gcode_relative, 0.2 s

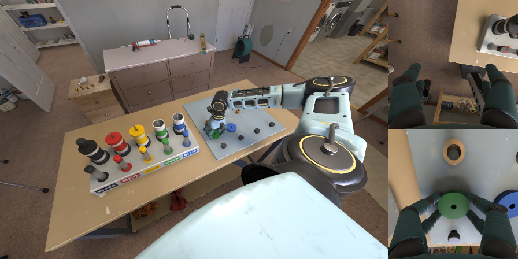R 388 -376 25, -1 -1 -100, -17 -99 1, 45, tips 19 -30 131, 19 31 132, -19 32 131, -19 -30 132. L 442 361 323, 0 0 -100, 0 -100 0, 112, tips 19 66 131, 19 -66 131, -19 -66 131, -19 66 131. Base. Head -35 52. Camera 114 -44 591, 50 -36 -79, -58 -81 0

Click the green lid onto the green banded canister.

T1 G91 G1 X0.0 Y0.4 Z15.3 A0.0 B0.0 C0.0 S24.0
T1 M100 (thumb) 0.0 18.4 -6.2
T1 M100 (index) 0.0 -26.6 -10.9
T1 M100 (middle) 0.0 -26.0 -10.5
T1 M100 (ring) 0.0 26.1 -10.9
